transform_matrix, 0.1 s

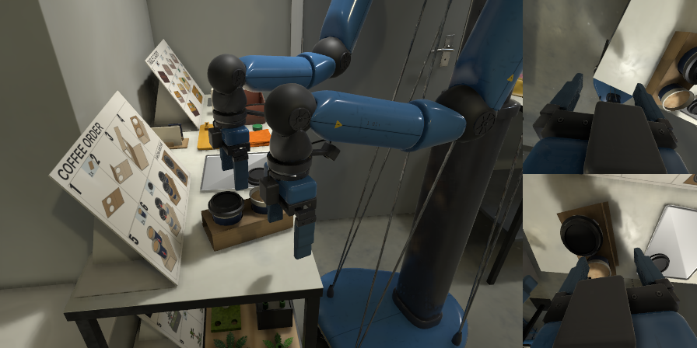R 528 -26 983, 1 0 -100, 6 -100 0, 84. L 492 199 982, 0 0 -100, 7 -100 0, 94. Base. Camera 681 632 1381, -27 -82 -51, -94 33 -3
right matrix: 0.998 0.061 0.006 0.528 0.061 -0.998 0.004 -0.026 0.007 -0.004 -1.000 0.983; gripper: 0.084
left matrix: 0.997 0.072 0.002 0.492 0.072 -0.997 0.000 0.199 0.002 0.001 -1.000 0.982; gripper: 0.094
base: 0.000 0.000 0.000

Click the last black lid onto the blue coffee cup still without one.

right matrix: 0.998 0.061 0.000 0.501 0.061 -0.998 0.001 -0.065 0.000 -0.001 -1.000 0.975
left matrix: 0.997 0.072 0.003 0.492 0.072 -0.997 0.001 0.199 0.003 0.000 -1.000 0.982
